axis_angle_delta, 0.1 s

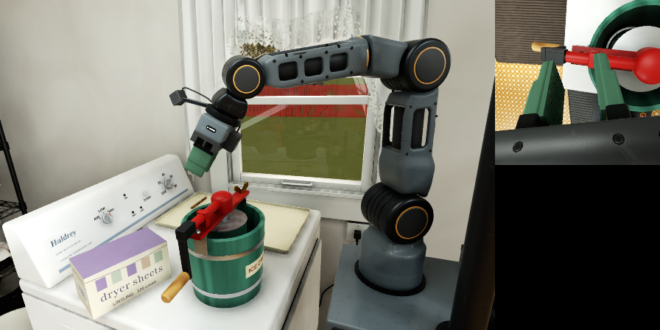R 450 217 347, 46 19 -87, 24 -97 -9, 30. Base. Camera 138 698 525, 38 -87 -31, -92 -39 -4

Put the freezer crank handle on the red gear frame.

position: -2.3 -1.5 2.7; rotation: -0.07 -0.99 0.08 11.7
base: 0.0 0.0 0.0
